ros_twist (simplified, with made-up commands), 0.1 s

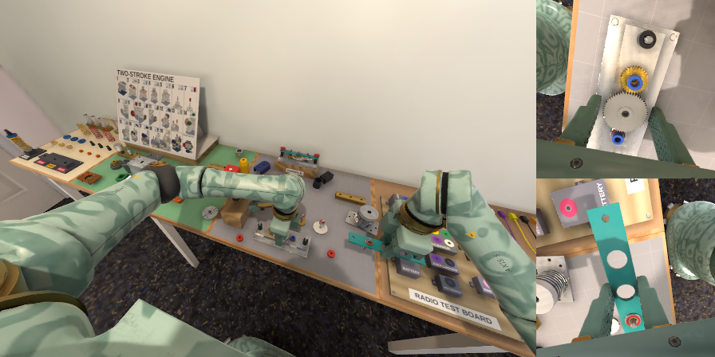R 439 -182 125, 0 1 -100, -100 0 0, 27. L 436 83 32, 0 0 -100, 100 0 0, 56. Base. Head 20 45. Camera 157 28 561, 66 24 -71, 34 -94 0

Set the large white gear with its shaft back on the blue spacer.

right_twist: {linear: {x: 0.000, y: 0.000, z: 0.000}, angular: {x: 0.00, y: 0.00, z: 0.00}}
right_gripper: {position: 0.000}
left_twist: {linear: {x: -0.001, y: 0.000, z: 0.062}, angular: {x: 0.00, y: 0.00, z: 0.00}}
left_gripper: {position: 0.056}
cmd_vel: {linear: {x: 0.000, y: 0.000}, angular: {z: 0.00}}
head: {pan: 0.00, tilt: 0.00}
